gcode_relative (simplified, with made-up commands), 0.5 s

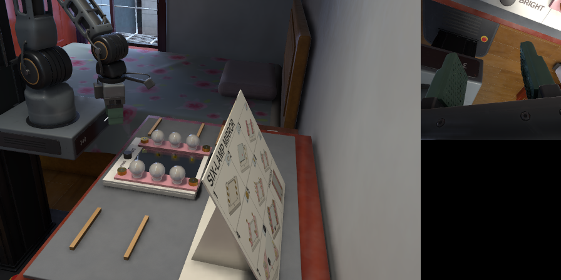R 304 -79 158, -1 0 -100, 51 -86 0, 60. Base. Camera 716 -966 599, -13 87 -47, 98 18 6

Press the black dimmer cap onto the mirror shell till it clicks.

M2
